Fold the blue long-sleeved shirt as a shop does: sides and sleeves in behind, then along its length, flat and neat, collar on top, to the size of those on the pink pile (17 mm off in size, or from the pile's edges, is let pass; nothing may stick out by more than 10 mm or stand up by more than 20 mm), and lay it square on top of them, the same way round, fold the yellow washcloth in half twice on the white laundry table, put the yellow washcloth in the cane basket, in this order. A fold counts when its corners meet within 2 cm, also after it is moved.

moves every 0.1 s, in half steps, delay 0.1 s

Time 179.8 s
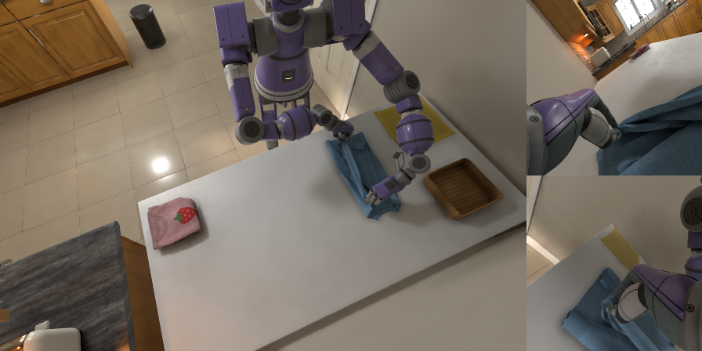C562 R562744422510597478594498533000t518541623i516557625m507545563r489543556e467684395 L582748351474595484582531549000t516460623i517444625m507455563r490457556e607683435

R492508503494500502500i507467481
hold
R500502503
hold
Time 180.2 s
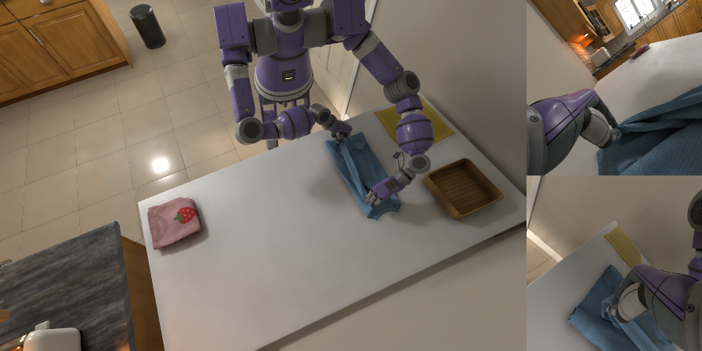C562 R561745423509597476594500533000t518541623i516557625m507545563r489543556e467685396 L582748351474595484582531549000t516460623i517444625m507455563r490457556e607683435

hold
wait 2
R510480490504506499500
R521460479509514496500
R525452473511518494500
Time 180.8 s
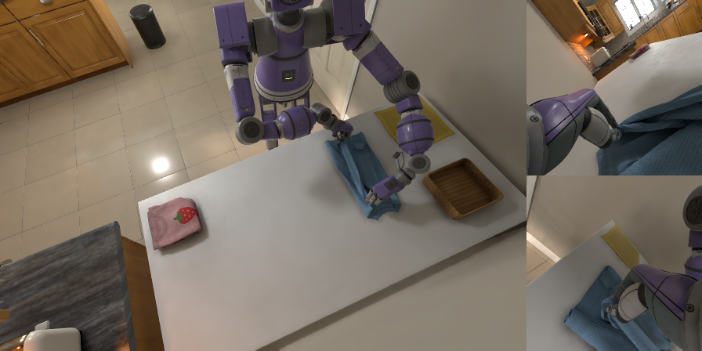C562 R563741420509597478596497528000t518541623i516557625m507545563r489543556e467684395 L582748351474595484582531549000t516459623i517444625m507455563r490457556e607683435

R524454472510520497500
R522456473510520497500
R521458474511520494500
R515462476509520496500
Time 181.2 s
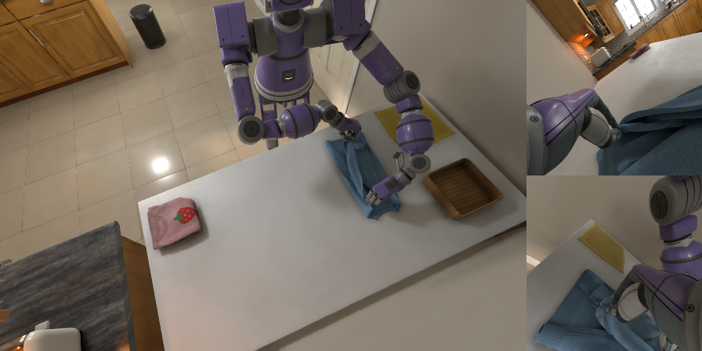C562 R568731415509598485599492513000t517541623i516557625m507545563r489543556e469682394 L582748351474595484582531549000t516459623i517444625m507455563r490457556e607683435

R510466477508522497500
R507468477506526498500e503496498
R506472478506526498500e503496498
R505472476506526498500
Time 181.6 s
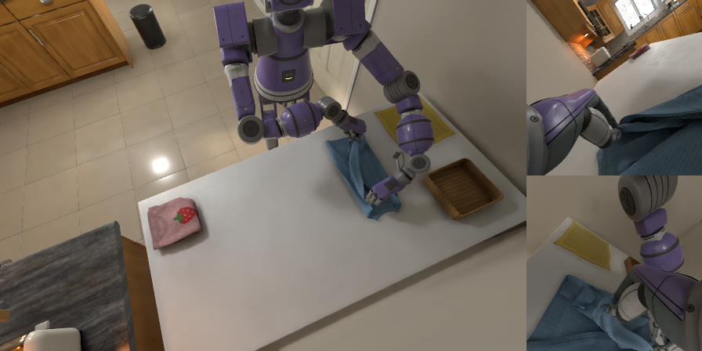C562 R570724410509599489599490494000t517541623i516557625m507545563r489543556e469681394 L582748351474595484582531549000t516459623i517444625m507455563r490457556e607683435

R500474477504526499500
R500474477504528499500
R499476478506528498500
R499478478506528498500
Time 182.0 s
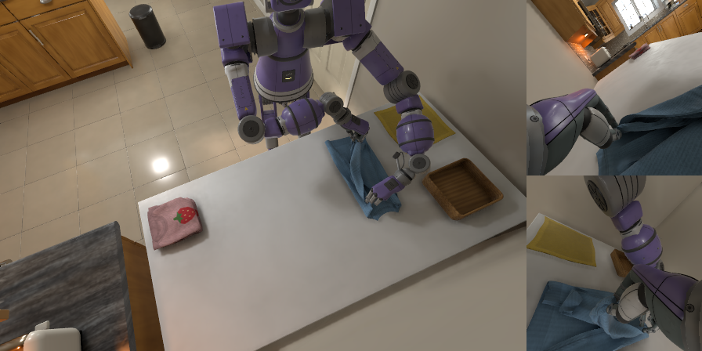C562 R570718404508599492595490470000t516541623i516557625m507545563r489543556e470681394 L582748351474595484582531549000t516459623i517444625m507455563r490457556e607683435

R497480480504528499500
R497480480506530498500
R497482482506530498500
R498484484507530500500
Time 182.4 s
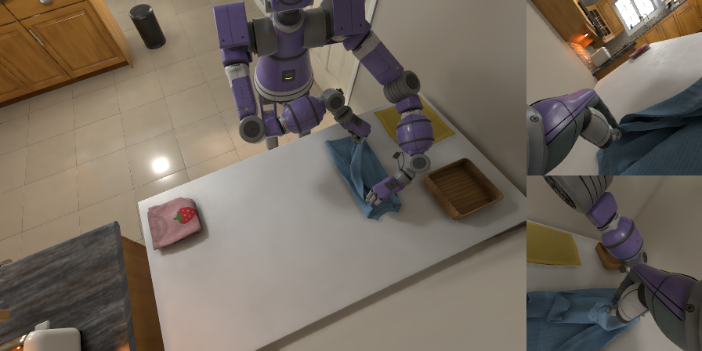C562 R569714400508600495586491450000t516541623i516557624m507545563r489543556e472682395 L582748351474595484582531549000t516459623i517444625m507455563r490457556e607683435

R498484484509530498500
R498486484509530498500e511498502
R496486485509528498500
R496486485509528498500
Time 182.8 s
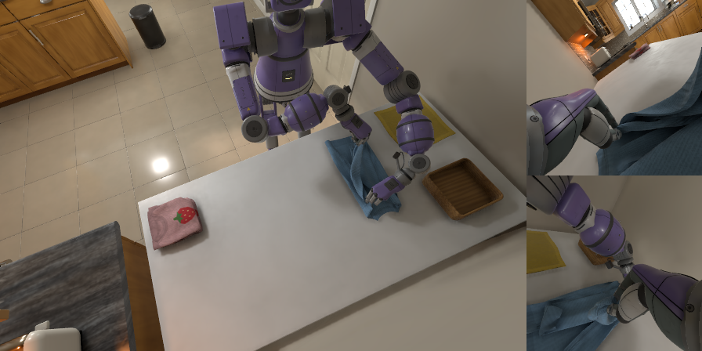C562 R568711398509600500574494433000t516541623i516556624m507545563r489543556e474683396 L582748351474595484582531549000t516459623i517444625m507455563r490457556e607683435

R496488485509530498500e512490496
R498490487510530497500e510476487
R498490487510530497500e509472486
R497490490510528500500e510472490
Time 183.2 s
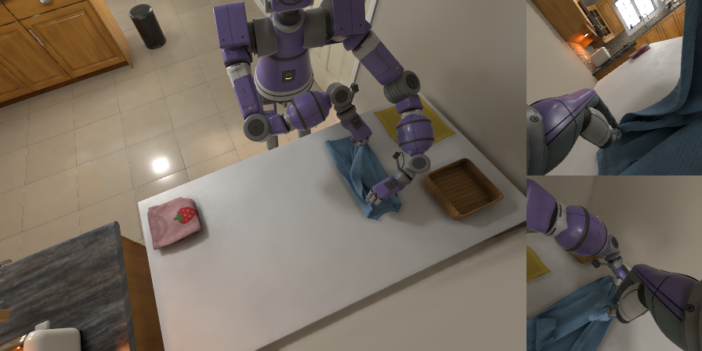C562 R568708395511599505557498418000t515541623i516556624m507545563r489543556e476679394 L582748351474595484582531549000t516459623i517444625m507455563r490457556e608683435

R497492492510528500500e510474490
R498496494509528498500e510476490
R498498494510528497500e510478490
R499496496509528496500e508476491
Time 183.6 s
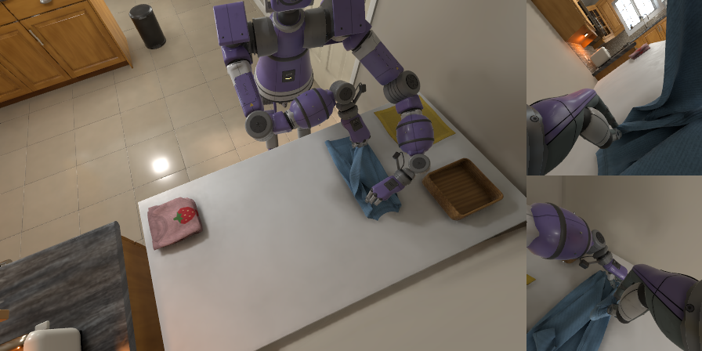C562 R567707393514598511538504408000t515541623i516556624m507545563r489543556e479673392 L582748351474595484582531549000t516459623i517444625m507455563r490457556e608683435

R499500498509528496500e508480494
R498502501509528496500e506482495
R498502501508526494500e505482494
R498502501508526494500e504482495
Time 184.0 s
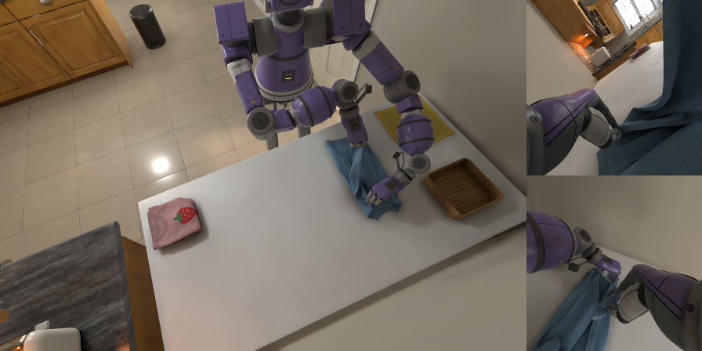C562 R567707393522597514516510402000t515541623i516556624m507545563r489543556e480669391 L582748351474595484582531549000t516459623i517444625m507455563r490457556e607683435

R498502501508526494500e504482495
R498502501508526494500e505482496
R497504502508524494500
R498504504508524494500e504494499
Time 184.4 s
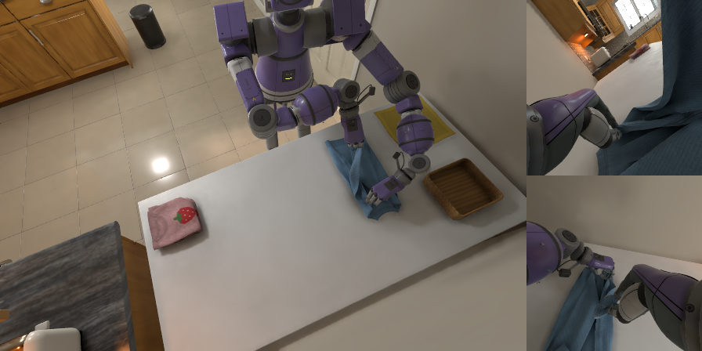C562 R567708394529595514499515401000t514541623i516556624m507545563r489543556e481667390 L582748351474595484582531549000t516459623i517444625m507455563r490457556e607682435

R499506506508522494500e508488497
R499506506508522494500
R499506506508522497500
R498506504506522495500e506508505
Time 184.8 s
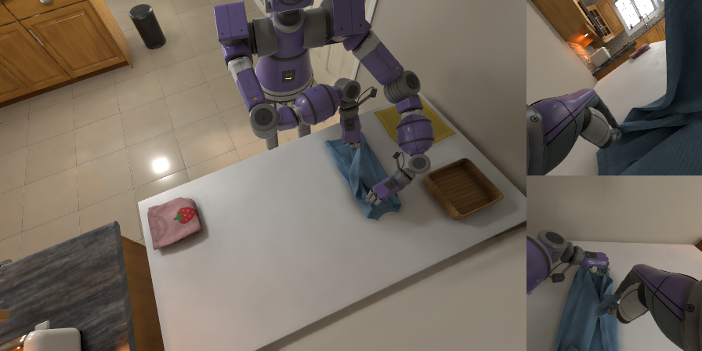C562 R567709395536592514481522404000t514541623i516556624m507545563r489543556e483667391 L582748351474595484582531549000t516459623i517444625m507455563r490457556e608683435

R499508506506520495500e504498502
R498508507506518495500e504490499
R498508507505518496500e504496499
R498506504503512498500e504502502
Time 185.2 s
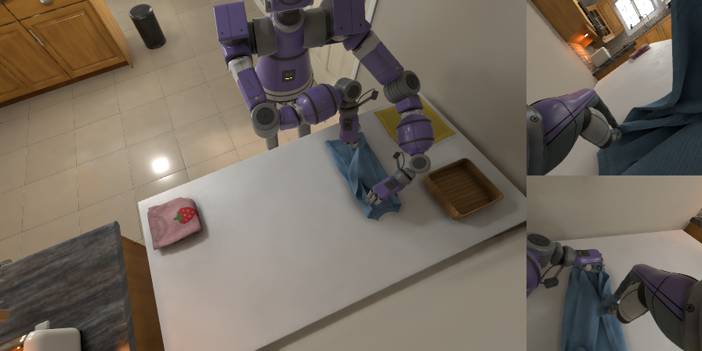C562 R567711396541590513469527409000t514541623i516556624m507545563r489543556e484666391 L581748351474595484582531549000t516459623i517444625m507455563r490457556e607683435

hold
hold
hold
hold
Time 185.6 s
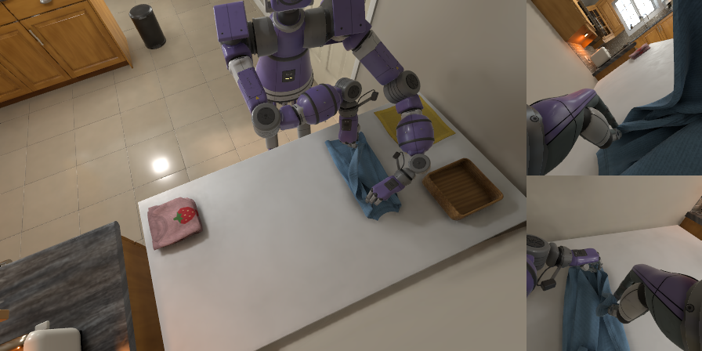C562 R567711396541590513468527409000t514541623i516556624m507545563r489543556e484666391 L582748351474595484582531549000t516459623i517444625m507455563r490457556e607683435

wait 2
R504500502502502499500
R508500504502504499500
R509500506503506498500
R509500506503506498500
R509502506503508498500
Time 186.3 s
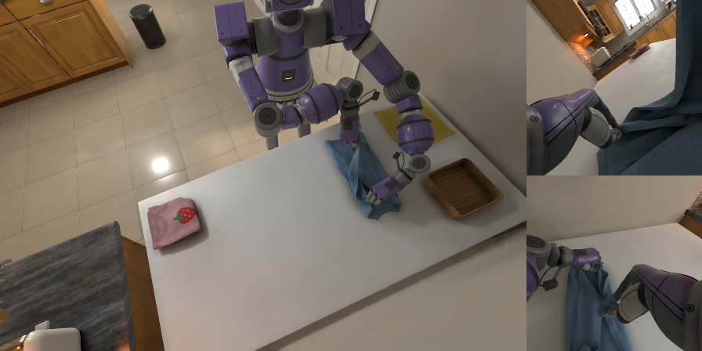C562 R568711397543590513466529411000t514541623i516556624m507545563r489543556e486667392 L582748351474595484582531549000t516459623i517444625m507455563r490457556e607683435

R509504506503508498500
R510504507503508498500
R510504507503510498500
R510506507503510498500
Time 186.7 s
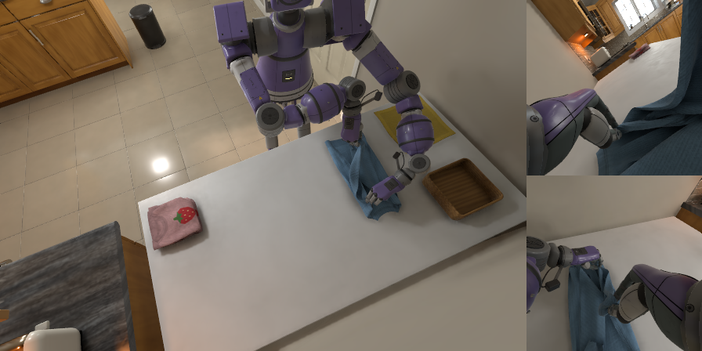C562 R571712399545588512460533414000t514541623i516556624m507545563r489543556e488669394 L582748351474595484582531549000t516459623i517444625m507455563r490457556e607683435

R509506508503510498500
R509508508505510496500
R509510508505510496500
R507510510505510496500
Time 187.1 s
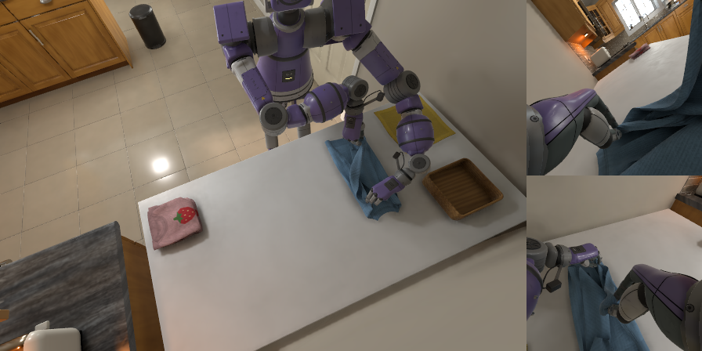C562 R573713401548587512454536419000t513541623i516556624m507545563r489543556e491671396 L582748351474595484582531549000t516459623i517444625m507455563r490457556e607683435

R506510511505512496500
R504510509505512496500
R504512509505512496500
R503514510505512496500
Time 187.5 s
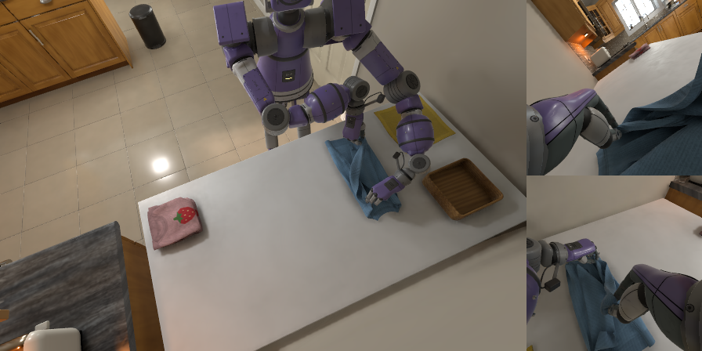C562 R575716403552585510448541425000t513541623i516556624m507545563r489543556e492674398 L582748351474595484582531549000t516459623i517444625m507455563r490457556e607683435

R500518513505512496500
R497524515506510495500
R496528518508510497500e495518506
R497530520508510497500e496518508
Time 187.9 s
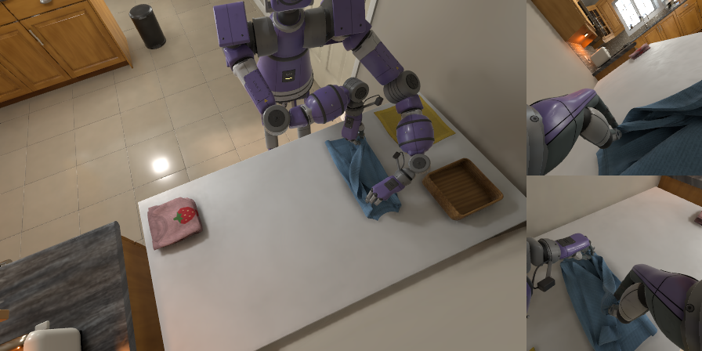C562 R574720406555583510444545430000t513541623i516556624m507545563r489543556e491678400 L582748351474595484582531549000t516459623i517444625m507455563r490457556e607683435

R496532521506510495500e494522512
R493532520506510495500e492524513
R493534520508510497500
R493532520508510497500e493536520
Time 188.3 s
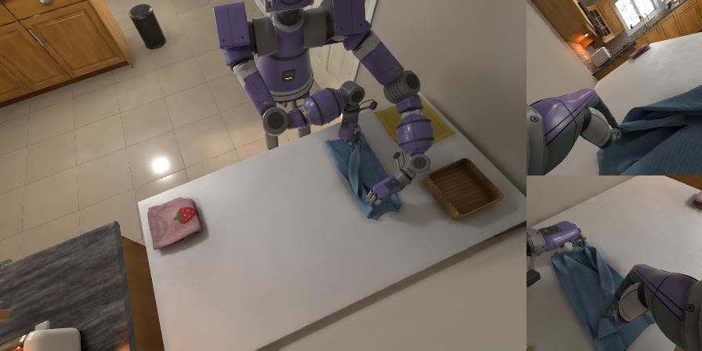C562 R573728411558581510440551439000t512542623i516556625m507545563r489543556e490683403 L582748351474595484582531549000t516459623i517444625m507455563r490457556e607683435

R493528518506508498500e491540524
R492528516504506499500e491532522
R490528513503504500500
R488526511504502502500t509531483
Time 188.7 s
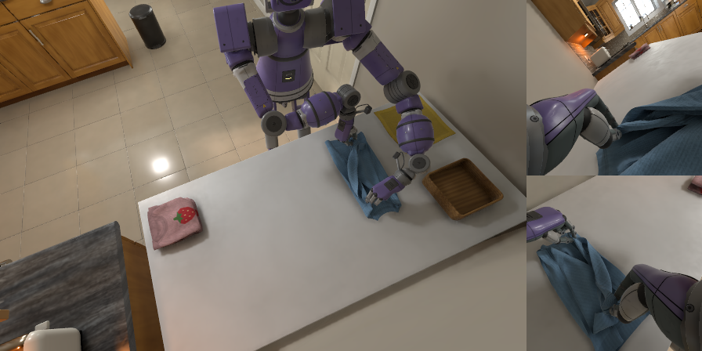C562 R572733414560580510438554443000t510542622i517556624m507545563r489543556e488690407 L582747351474595484582531549000t516459623i517444625m507455563r490457556e607683435

R487524512506502501500e487524515
R487522512e485528519
R487522510503500500500e485524517
R488520507503502500500
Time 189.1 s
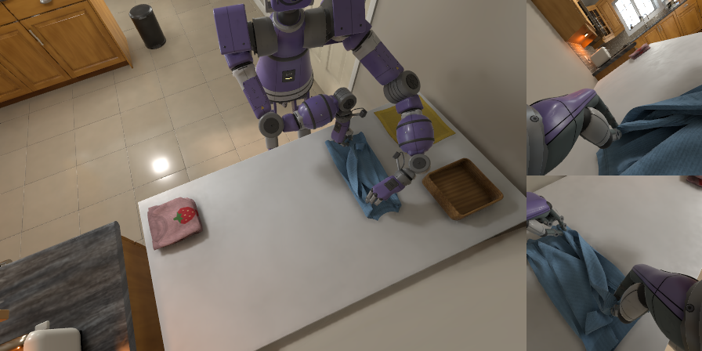C562 R569739417559580512437555446000t508543622i517554624m507545563r489543556e485695411 L582748351474595484582531549000t516459623i517444625m507455563r490457556e607683435

R488520507503502500500i506469482
R489516508503500500500
R489514506503500500500
R492508503
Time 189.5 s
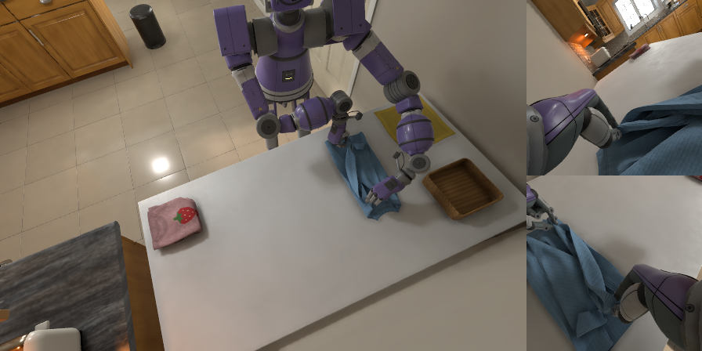C562 R566742418559580513436556447000t507543622i517553624m506545563r489543556e482698412 L582748351474595484582531549000t516459623i517444625m507455563r490457556e607683435

Rt513531484
Rt515528486
Rt514521489i503488492
hold
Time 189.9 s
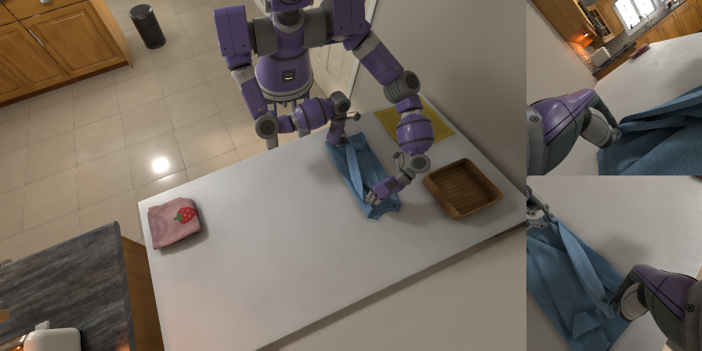C562 R566743418559580513436556448000t504553617i520537616m506546563r489543556e482698412 L582748351474595484582531549000t516459623i517444625m507455563r490457556e607683435

hold
hold
hold
hold
